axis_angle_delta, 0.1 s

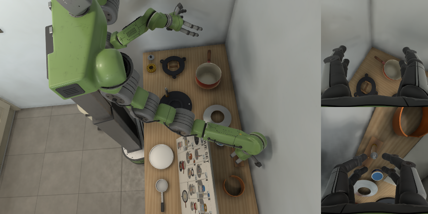R 525 -472 877, 0 0 -100, -94 -33 0, 34, tips 18 -24 147, 18 25 146, -18 25 146, -18 -25 146. L 458 199 1162, 79 21 -58, 26 -97 0, 126, tips 18 74 147, 18 -74 147, -18 -74 147, -18 74 147. Base. Camera 202 -607 2040, -1 40 -91, 96 -24 -11

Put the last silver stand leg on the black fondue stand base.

right position: 0.0 0.0 -1.5; rotation: -0.40 -0.89 -0.20 0.3; gripper: 1.6; thumb: 0.0 1.0 -0.3; index: 0.0 -1.4 -0.4; middle: 0.0 -1.4 -0.4; ring: 0.0 1.4 -0.4
left position: 0.0 0.0 0.0; rotation: -0.65 -0.76 0.06 0.1; index: 0.0 0.0 0.0
base: 0.0 0.0 0.0
